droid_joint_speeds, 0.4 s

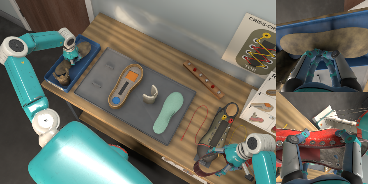R joints 91 81 -77 104 127 -95 -59, 379 -314 262, -31 21 -93, -16 95 27, 93, tips 0 -50 124, 52 0 123, 0 56 124, -62 0 125. L joints 88 92 -119 91 -74 55 53, 395 572 57, -2 4 -100, 70 71 1, 3, tips 0 6 122, 8 0 124, 0 -11 121, -11 0 121. Torso joints 429. Base. Camera 16 -180 1343, 32 26 -91, 64 -77 1

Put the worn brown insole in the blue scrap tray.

[0.00, 0.00, 0.00, 0.00, 0.00, 0.00, 0.00, 0.38, 0.000, 0.000, 0.000, 0.000, 0.000, 0.000, 0.000, 0.000, 0.000, 0.000, 0.000, 0.000, -0.17, -0.12, -0.01, -0.08, 0.02, -0.18, 0.00, 1.00, 0.000, 0.000, 0.000, 0.000, 0.000, 0.000, 0.000, 0.000, 0.000, 0.000, 0.000, 0.000, 0.000, 0.000, 0.000, 0.000]
